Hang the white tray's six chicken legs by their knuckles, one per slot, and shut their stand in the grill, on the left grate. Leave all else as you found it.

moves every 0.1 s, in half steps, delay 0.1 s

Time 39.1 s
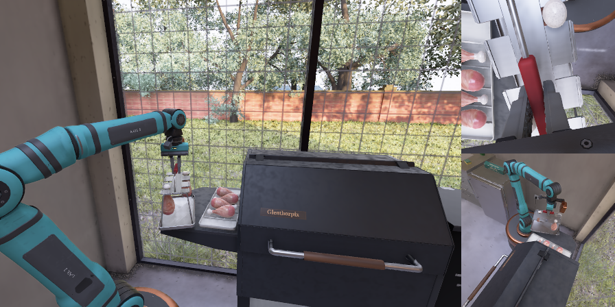C515 R442581461500600500402500479014

R491526473500486500500
R495520489
hold
hold
hold
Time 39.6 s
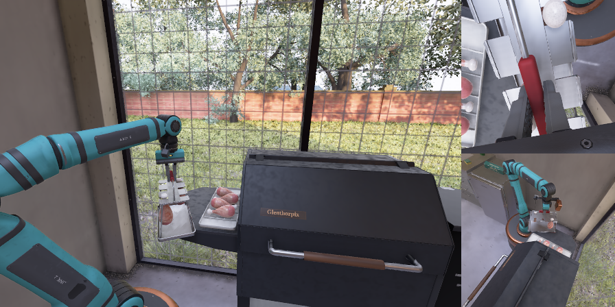C515 R440586454500600500405500467014

R498502500500500500526
R500498500
R500482500
R500458502500498500500
R509432505500492502500
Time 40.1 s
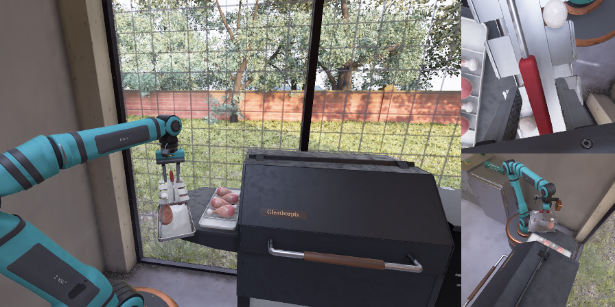C515 R440586454500600500405500467040

R524420511500484504500
R546440517501474508500
R563474523501464510497
R569516524501458512500
R569542524501456512500
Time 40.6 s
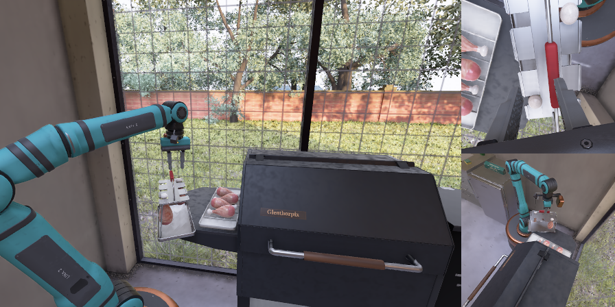C515 R448574457495600501412496452037

R565560520503456512500
R563570519503456512496
R558574517503456512500
R558578515503456512500
R556580515503456512500
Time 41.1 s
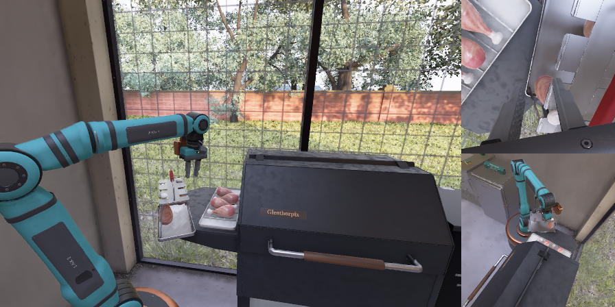C515 R462588461486599500434490426033

R556582513503454510500
R556586513503454510500
R556586511503456510500
R549590508503462510500
R537588506503470508500
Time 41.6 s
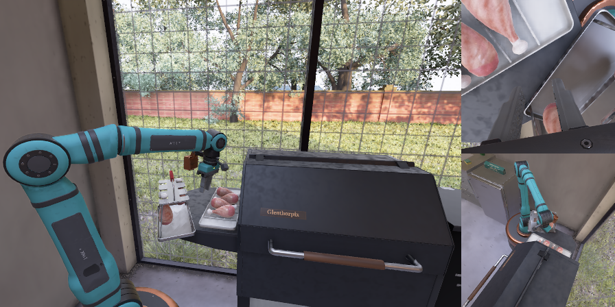C515 R475606464478597496463488408033

R520572502503480506500
R506550499
R500526498
hold
hold
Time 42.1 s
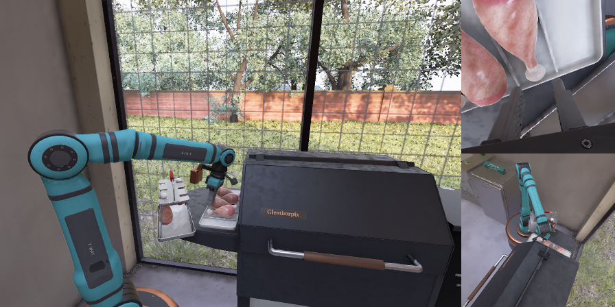C515 R479619465475597495475488404033

hold
R496506498
R496516498
R494528499500502500500
R494536499
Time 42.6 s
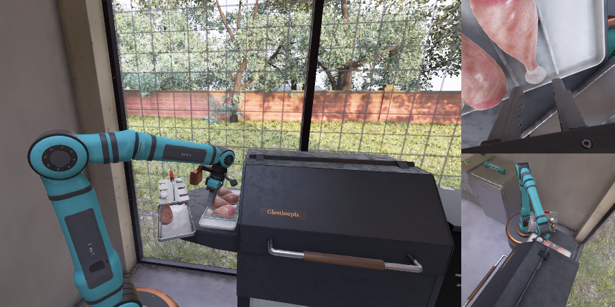C515 R479621465475597495475488404033

R492542499
R492540499
R494534499
R496526497
R498514498
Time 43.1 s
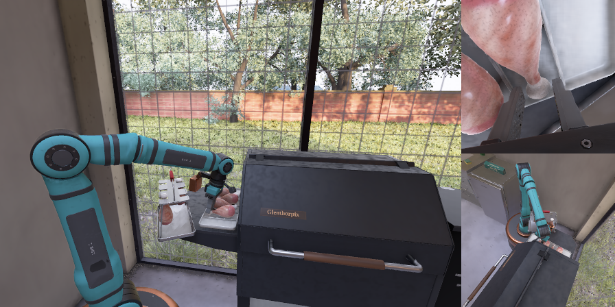C515 R477630465475597495474488404033

R498506498
hold
R498498498500500498489
hold
hold
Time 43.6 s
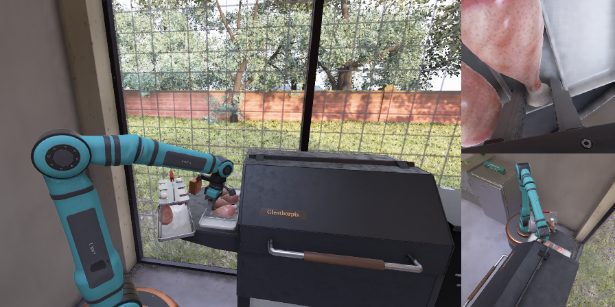C515 R477631465475597495474488404027

hold
hold
hold
hold
hold
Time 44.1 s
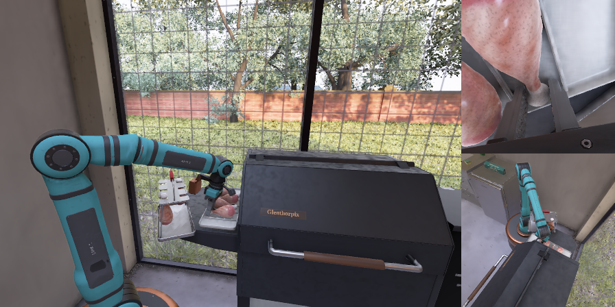C515 R477631464476597495474488404025

hold
R500498498
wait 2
R498484498500500500509
R498470498
R500450500
R502438502
R505430507
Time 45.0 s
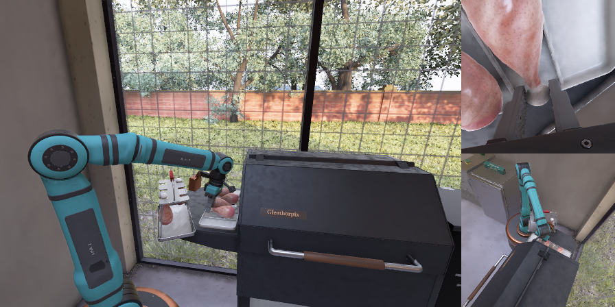C515 R477625465476597495474488404026

R505426509498498498500
R505418505498494496500
R502406498497488494500
R502392484499480494500
R501386474499472494500
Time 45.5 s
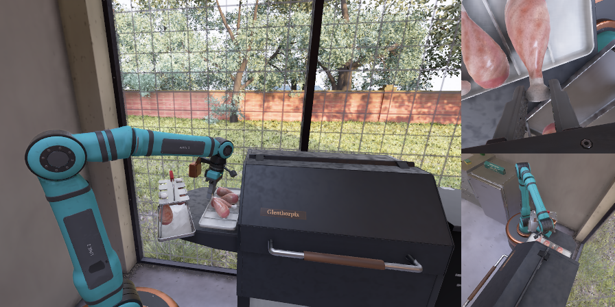C515 R479609466478597493478488403026

R489402473503464496500
R471426477506458497500
R450452486508456497500
R437470491508454499500
R423486493510454497500
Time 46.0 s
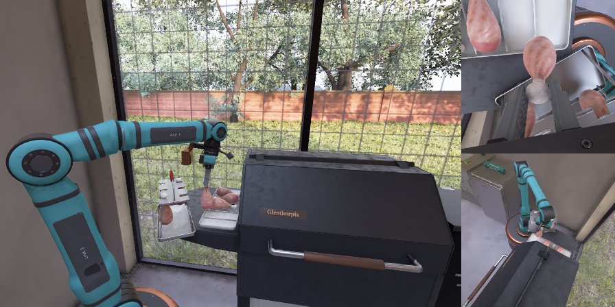C515 R474592461484598491506491401026

R419498494510456497500
R429506492508466497500
R449510494506476497500
R471508495
hold
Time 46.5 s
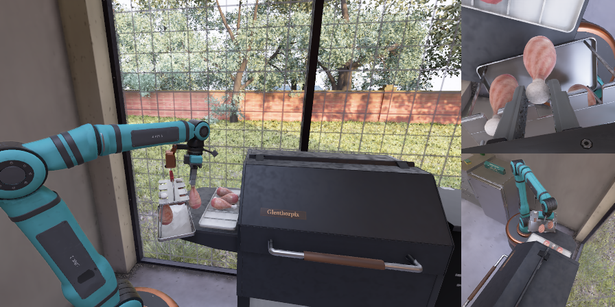C515 R459592460488599492532496405026

hold
R498498500
hold
hold
hold
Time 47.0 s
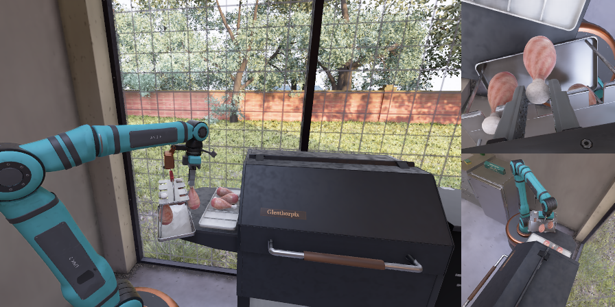C515 R459593460488599492533497406026

hold
R498498500
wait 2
R492496499504498502500
R483496496507498505500
R475496493511500507500
R469496490511500509500
R464496488
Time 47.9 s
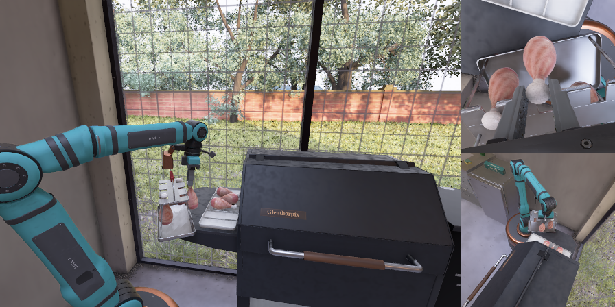C515 R457593460486599495534500406026

R464496486
R464500486
R466502488
R475506491
R485510494
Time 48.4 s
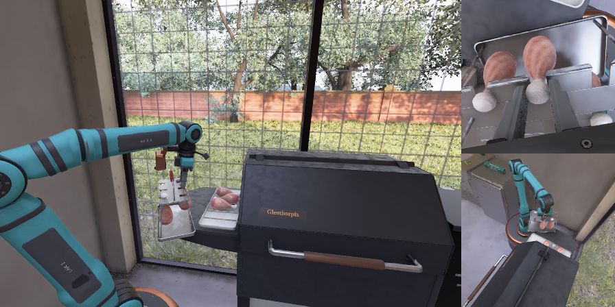C515 R449593457484599499533505406026

R494508497
R496504498
hold
hold
hold
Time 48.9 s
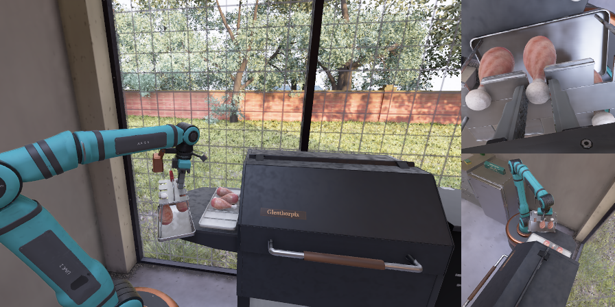C515 R447594457483599499534505406026

R498498498500500500511
R496496498
R498484498
R502470504
R516448516500506498500
R532440532500512498500
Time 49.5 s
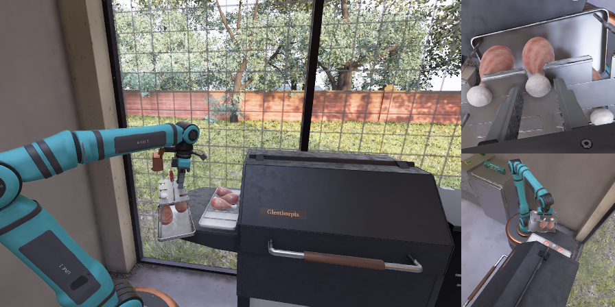C515 R447592457483599499534505406037

R556458560500520496500
R574494580500528496497
R586526592500534496500
R586546594501536494500
R581562591503534490500
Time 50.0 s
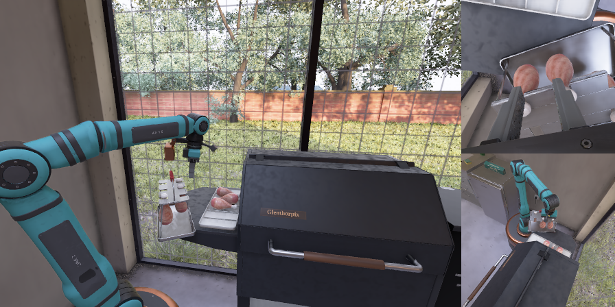C515 R462588471486599501516503401034

R575574586504532485500
R570586578506532485500
R565592573506530485497
R556598562506528485497
R544596551505522487500
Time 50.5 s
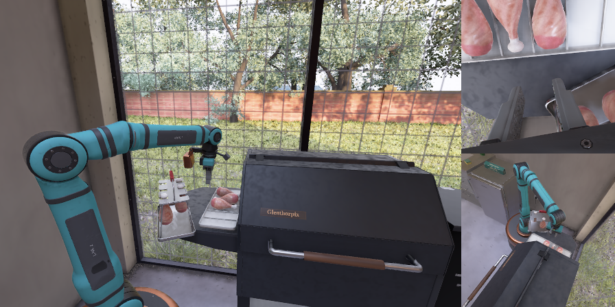C515 R476603487494600505494505400031

R526578531503514492500
R510556515
R500528504
R498510498502500498500
hold
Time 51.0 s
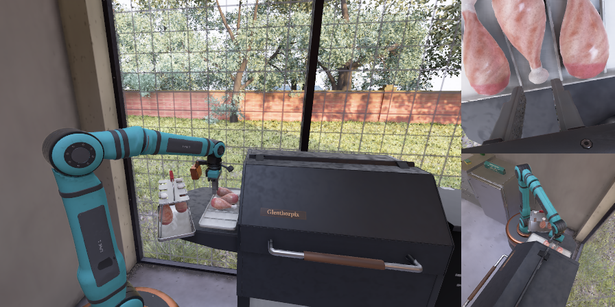C515 R483619495501600507484507402031

R500498498
hold
hold
hold
hold
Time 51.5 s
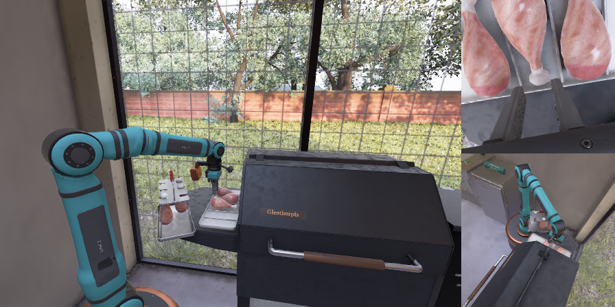C515 R483619495501600507484508402031

R500498496
hold
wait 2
R498506500496500500500
R498516500492498501500
R498528502490498501500
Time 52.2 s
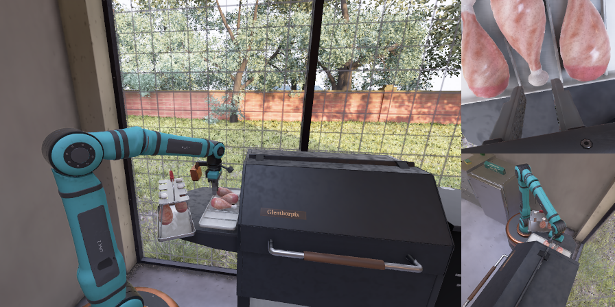C515 R483620494501600506484506401031

R498536502488498501500
R498540500
R498540498
R498534498
R500526498
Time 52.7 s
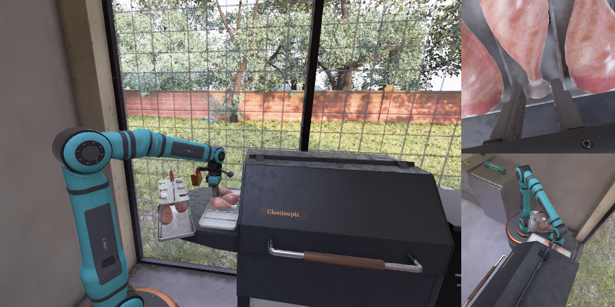C515 R483629495500600500485500401031

R500516498500500500500
hold
hold
R498496498500500500491
hold
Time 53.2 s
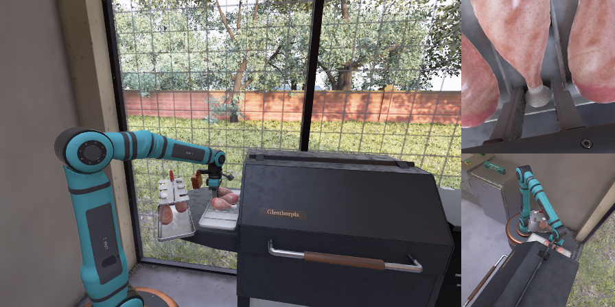C515 R483631495500600500485500401031

hold
hold
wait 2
R500482498500500500509
R500462498
R502428498502498500500
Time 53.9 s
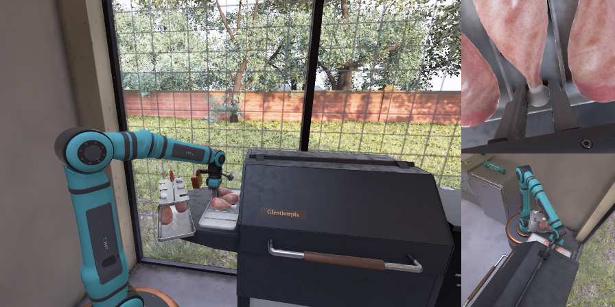C515 R483630495500600500485500401025

R502402500502498502500
R506380501504496503500
R510370501505492505500
R511366495507488507500
R506368483507486507500
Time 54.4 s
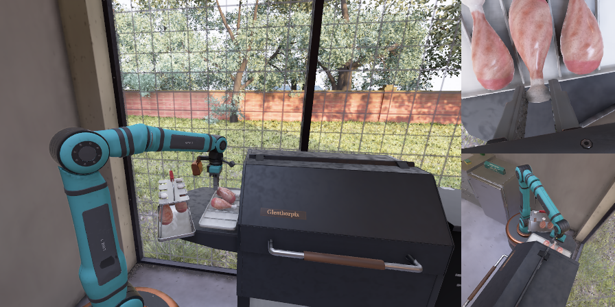C515 R484608495497600502489502401026

R495384456505484507500
R481404428502482504500
R470434399500480502500
R462460384498478500500
R459482374498478502500
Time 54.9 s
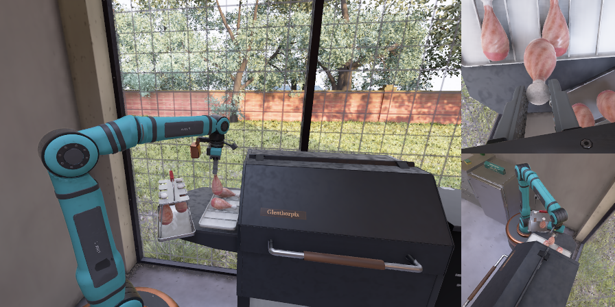C515 R482587483493600505502505400025

R456496372496478502500
R453508373496480502500
R451514377496480500500
R448524385498482500500
R450530399498484500500
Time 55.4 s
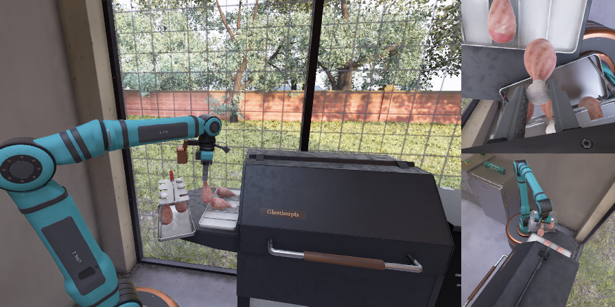C515 R473587459491600502516504401025

R457530427498488500500
R470522451498492500500
R483512476
R493504491500498500500
hold
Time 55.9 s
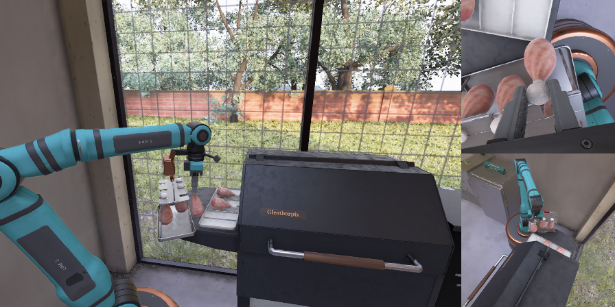C515 R464593443491600501525503403025

R498498500
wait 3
R498498500
hold
hold
R494498499500496502500
R488496497500490504500
R479496494499486508500
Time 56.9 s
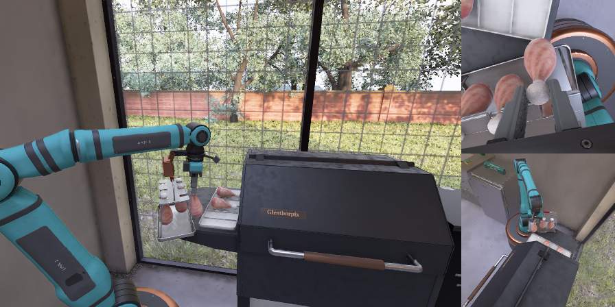C515 R464593443490599501527504404025

R473494491499486508500
R469496490
R464498486
R462500486500498500500
R464502486
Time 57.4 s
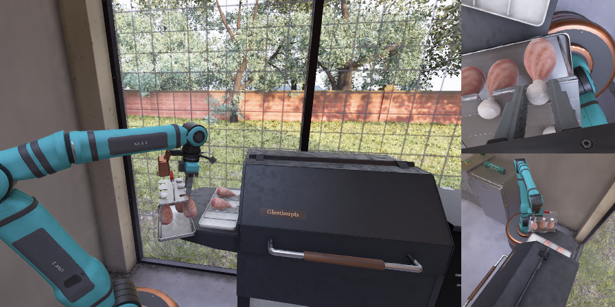C515 R457593441486599500533504406025

R473506491
R483510494
R494510499
hold
hold
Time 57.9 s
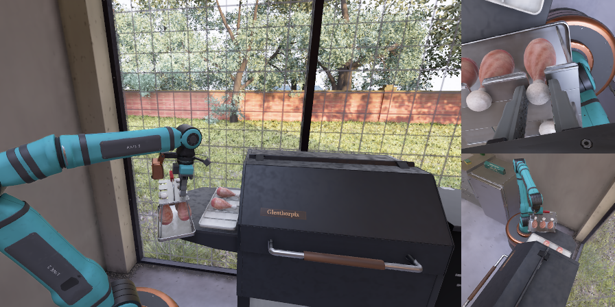C515 R454594440486599500533504406025

hold
R496498498500500500511
R496496498
R498486498
R502470502
R514448514500506500500
